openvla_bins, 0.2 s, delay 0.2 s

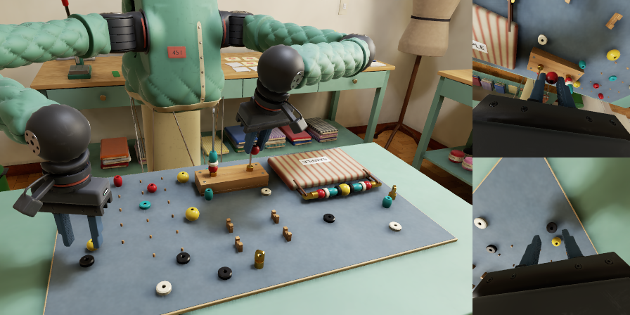R -276 146 615, -4 88 47, -100 -6 3, 42. L 42 -27 794, -20 68 71, -88 20 -44, 23. Camera 500, 4 -88 -48

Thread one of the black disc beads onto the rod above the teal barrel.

128 128 128 128 128 128 98 128 93 127 130 108 118 44
